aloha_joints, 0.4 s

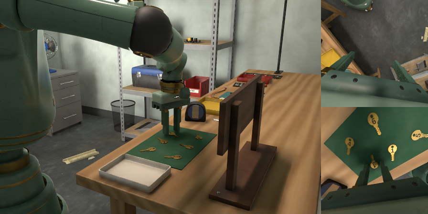R joints 86 29 -102 92 103 -86 -17, 488 -129 821, 0 0 -100, -95 -31 -1, 32. L joints 112 59 -89 88 143 -128 76, 510 376 1091, 0 0 -100, 0 100 0, 110. Torso joints 312. Camera 191 -917 1151, 30 91 -30, 95 -32 -1
[1.948, 1.025, -1.560, 1.543, 2.489, -2.238, 1.332, 1.00, 1.494, 0.505, -1.785, 1.605, 1.790, -1.494, -0.302, 0.29, 0.312]

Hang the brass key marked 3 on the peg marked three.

[1.948, 1.025, -1.560, 1.543, 2.489, -2.238, 1.332, 1.00, 1.481, 0.502, -1.786, 1.593, 1.776, -1.484, -0.311, 0.14, 0.312]
